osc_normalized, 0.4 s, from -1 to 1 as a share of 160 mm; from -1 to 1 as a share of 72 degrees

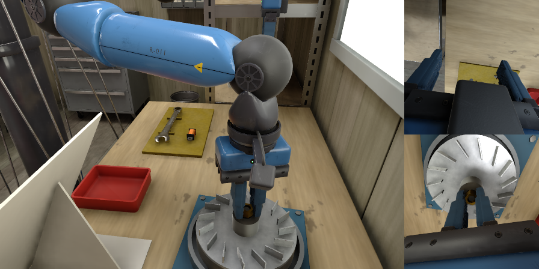R 575 -376 107, 0 0 -100, -96 -29 0, 18. L 616 165 254, 0 0 -100, 0 -100 0, 94. Base. Camera 562 -695 424, -15 85 -50, 99 16 -2

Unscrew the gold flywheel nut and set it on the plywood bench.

[-0.002, 0.001, 0.002, 0.000, -0.001, 0.553, 1.00, 0.000, 0.000, 0.000, 0.000, 0.000, 0.000, -1.00, 0.000, 0.000, 0.000]
